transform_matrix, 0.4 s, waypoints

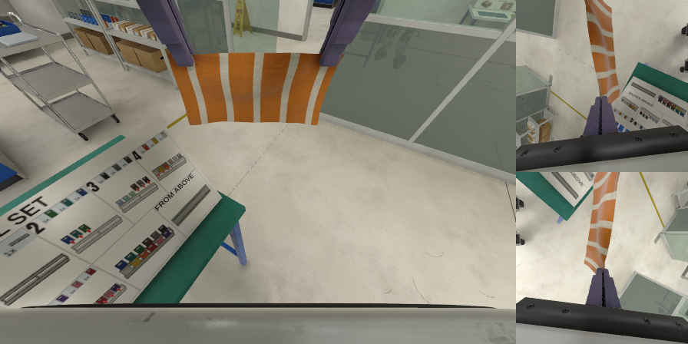R 445 -106 435, 47 0 -88, 88 0 47, 2. L 446 110 435, 47 0 -88, -88 0 -47, 2. Base. Head 0 52. Camera 146 0 537, 61 0 -79, 0 -100 0
right matrix: -0.003 0.885 0.466 0.445 1.000 0.002 0.004 -0.106 0.003 0.466 -0.885 0.435; gripper: 0.002
left matrix: 0.004 -0.882 0.471 0.446 -1.000 -0.003 0.004 0.110 -0.002 -0.472 -0.882 0.435; gripper: 0.002
base: 0.000 0.000 0.000
head: 0.000 0.908

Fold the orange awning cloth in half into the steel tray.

right matrix: -0.004 0.884 0.468 0.445 1.000 0.003 0.004 -0.106 0.003 0.468 -0.884 0.435; gripper: 0.001
left matrix: 0.005 -0.882 0.472 0.445 -1.000 -0.004 0.005 0.110 -0.002 -0.472 -0.882 0.435; gripper: 0.001
base: 0.029 0.004 0.256
